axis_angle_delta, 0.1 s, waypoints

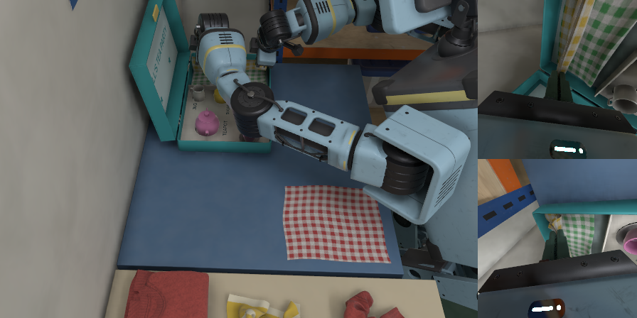R 671 53 69, 46 -22 -86, -61 63 -49, 2. L 801 176 71, 52 -16 -84, -60 63 -50, 2. Base. Camera -137 907 948, 48 -46 -75, -69 -72 0

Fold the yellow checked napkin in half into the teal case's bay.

right position: -1.1 1.1 -1.7; rotation: 0.68 0.73 -0.01 3.6; gripper: 0.1
left position: -1.1 1.1 -1.7; rotation: 0.69 0.72 -0.01 4.0; gripper: 0.1
base: 0.0 0.0 0.0
